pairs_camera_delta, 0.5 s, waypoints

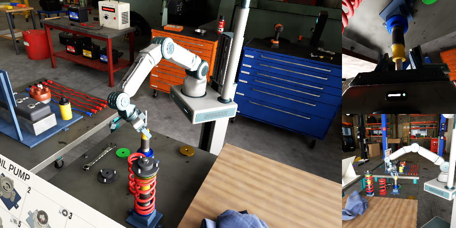R -119 82 1127, 40 60 69, -51 -48 71, 58. Base. Camera 868, 7 -85 -52

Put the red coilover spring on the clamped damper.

position x=-19 y=-7 z=-61 rotation rx=-4.1 ry=-3.9 rz=+4.2 grip=+40 | base forward=+0 left=+0 turn_left=+0.0
